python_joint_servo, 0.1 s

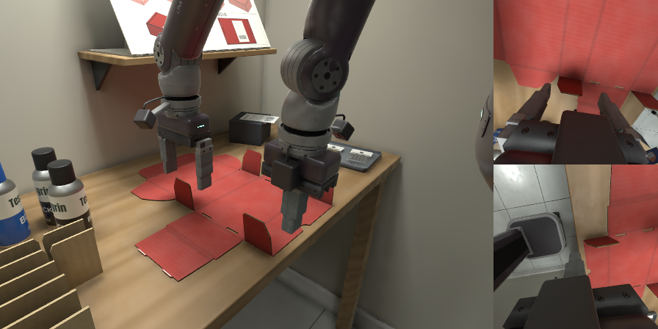R joints -49 46 26 89 -8 18 -35, 332 111 77, 5 -1 -100, 100 2 5, 0. L joints -7 66 13 59 0 42 -81, 573 122 81, 0 0 -100, -100 -3 0, 92. Torso joints 754. Base. Camera 129 446 347, 60 -68 -41, -75 -67 2
right.servo_j([-0.859, 0.802, 0.446, 1.558, -0.133, 0.311, -0.610])
right.gripper.move(0.000)
left.servo_j([-0.130, 1.145, 0.220, 1.035, -0.001, 0.736, -1.413])
left.gripper.move(0.092)
torso.move(0.754)
base.move(0.000, 0.000, 0.000)

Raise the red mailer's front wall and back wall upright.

right.servo_j([-0.863, 0.922, 0.442, 1.455, -0.139, 0.299, -0.582])
left.servo_j([-0.123, 1.229, 0.215, 0.976, -0.001, 0.717, -1.441])
